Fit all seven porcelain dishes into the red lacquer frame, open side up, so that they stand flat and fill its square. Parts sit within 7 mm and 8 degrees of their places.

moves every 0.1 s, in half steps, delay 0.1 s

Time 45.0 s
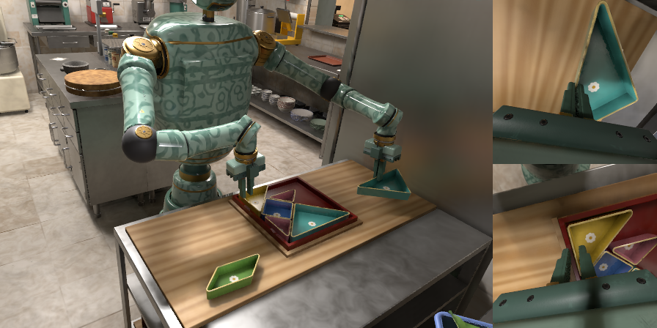C528 R513651485509599506582489556016e446594446 L626647519507599491562489423003e589591588

hold
R497498487500492500500 L491496498498508499500
R494498472499482502514 L479496494498520499500
R491496451499470502500 L462496490500534500500
R487494433497458503500 L452496487500546500500
R487494420497450503500 L444496486500554500500
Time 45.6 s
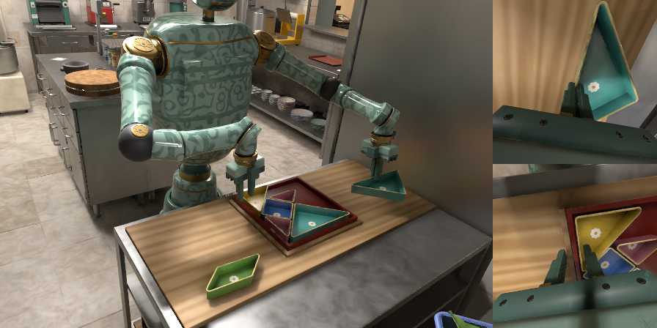C528 R512651479507599507574490566030e443593444 L622647517506599490551489415003e589592588

R487494417496448502500 L441496484500556500500
R487496415496448502500 L440498482500556500500
R487498415496448502500 L440498482500556500500
R487500415496448502500 L440498485498558499500
R487502417494448501500 L440498485498556499500
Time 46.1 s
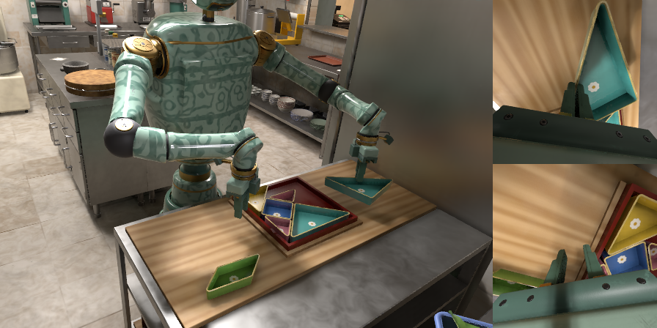C528 R508650454502600507531493595030e436589441 L605647512500599489495489401003e588594588

R487504417494448501500 L440500485500556500500
R485506416494446501500 L440500482500558500500
R488506416496448499500 L441500484500556500500
R488508416496448499500 L442502486500556500500
R490508420494450498500 L444502486499554502500
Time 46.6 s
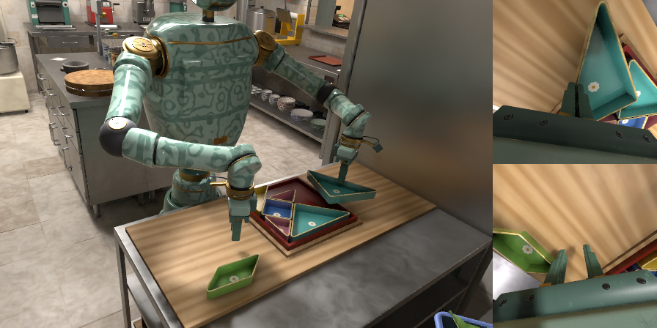C528 R505651431499600504483496598030e435589441 L589648508495599491444490418003e586597584

R491508426494452498500 L447502486499550502500
R493508445496464499500 L460500489500536500500
R495506462497476500500 L472500493500524500500
R497502482498488499500 L486498499499512502500
L494498501499504502500
